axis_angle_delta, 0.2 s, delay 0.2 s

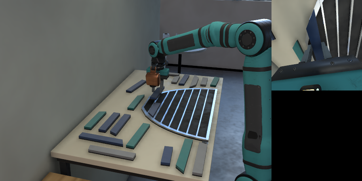R 617 -289 857, 1 0 -100, -99 -12 -1, 32. Camera 70 1096 1449, 41 -84 -37, -90 -44 -1

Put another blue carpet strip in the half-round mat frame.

position: -1.9 -1.2 -0.7; rotation: -0.23 0.31 0.92 1.6; gripper: 0.0
